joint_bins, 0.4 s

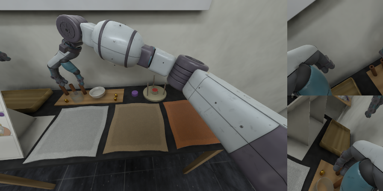R joints 121 2 -71 82 85 -71 -6, 700 322 135, 0 -1 -100, 12 99 -1, 74, tips 21 11 153, 30 105 155, 5 105 155. L joints 80 68 0 105 71 -102 15, 659 558 259, 0 0 -100, -100 0 0, 119, tips 21 13 152, 30 -130 154, 6 -130 154. Torso joints 275. Base. Head -5 42. Camera 262 -7 411, 74 -7 -67, -9 -100 0

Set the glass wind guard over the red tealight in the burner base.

119 121 124 120 124 134 118 159 128 128 128 128 128 128 128 128 128 127 128 129 128 128 128 128 255 128 128 128 128 128 128 128 128 128 128 128 128 128 128 128
